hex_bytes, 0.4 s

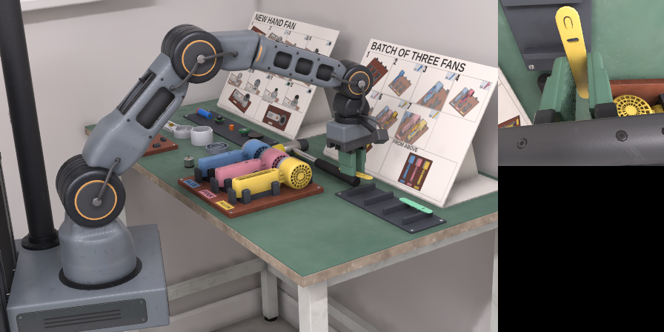R 181 612 1618, 0 100 0, -79 0 -62, 15. Base. Camera 688, -2 35 94, 100 6 0

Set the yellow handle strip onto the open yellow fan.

6B894A7308077FA477DF5800800800
